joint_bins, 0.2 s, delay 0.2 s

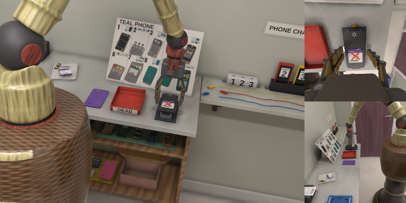R joints 33 39 32 76 0 32 -35, 559 -348 57, 1 -1 -100, 3 -100 1, 83. Torso joints 373. Base. Camera -696 -459 831, 84 12 -53, 20 -98 9

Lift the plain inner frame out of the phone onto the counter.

128 128 128 128 128 128 128 121 128 128 128 128
